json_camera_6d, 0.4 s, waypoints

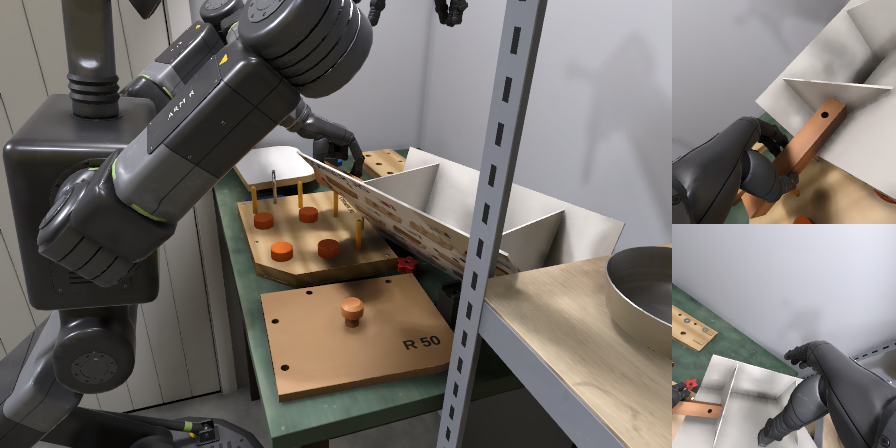R 109 -301 694, -1 88 47, 95 -14 27, 96, tips 15 -12 123, 21 106 124, 4 106 125, -13 107 122, -28 104 102. L 11 -89 933, 17 87 46, -96 26 -14, 27, tips 16 -26 124, 24 -71 125, 5 -65 125, -10 -43 56, -20 -38 54. Base. Camera 492, 1 -88 -47
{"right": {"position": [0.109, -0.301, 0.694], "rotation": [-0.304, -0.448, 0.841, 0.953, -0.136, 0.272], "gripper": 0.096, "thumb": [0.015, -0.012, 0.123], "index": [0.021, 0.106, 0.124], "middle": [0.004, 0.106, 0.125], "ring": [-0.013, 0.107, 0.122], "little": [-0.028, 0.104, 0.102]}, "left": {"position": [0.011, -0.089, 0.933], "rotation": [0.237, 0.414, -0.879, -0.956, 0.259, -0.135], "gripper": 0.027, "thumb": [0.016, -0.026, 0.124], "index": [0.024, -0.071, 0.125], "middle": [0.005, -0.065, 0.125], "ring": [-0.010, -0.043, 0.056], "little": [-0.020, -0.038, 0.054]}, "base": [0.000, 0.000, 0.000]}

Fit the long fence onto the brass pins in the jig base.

{"right": {"position": [0.109, -0.301, 0.694], "rotation": [-0.304, -0.449, 0.840, 0.953, -0.135, 0.272], "gripper": 0.096, "thumb": [0.015, -0.012, 0.123], "index": [0.021, 0.106, 0.124], "middle": [0.004, 0.106, 0.125], "ring": [-0.013, 0.107, 0.122], "little": [-0.028, 0.104, 0.102]}, "left": {"position": [0.012, -0.083, 0.933], "rotation": [0.154, 0.377, -0.913, -0.984, 0.137, -0.110], "gripper": 0.012, "thumb": [0.013, -0.054, 0.114], "index": [0.023, -0.059, 0.123], "middle": [0.005, -0.055, 0.121], "ring": [-0.010, -0.043, 0.056], "little": [-0.019, -0.038, 0.054]}, "base": [0.000, 0.000, 0.000]}
